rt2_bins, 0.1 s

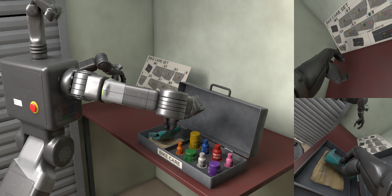R 406 -347 75, 8 22 -97, 34 91 24, 0, tips 14 37 124, 23 49 125, 7 52 125, -10 43 56, -22 41 51. L 629 121 152, 14 1 -99, -99 -7 -14, 46, tips 15 -17 124, 24 -77 125, 6 -77 125, -10 -40 66, -21 -39 60. Base. Camera -780 -1042 736, 77 53 -34, 56 -83 -2

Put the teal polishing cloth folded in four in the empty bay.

0 126 123 126 129 128 128 255 128 128 128 128 128 128 128 128 128 128 128 128 128 128 128 128 128 128 128 128 128 133 128 128 128 128 128 128 128 128 128 128 128 128 128 128 128 128 128 128
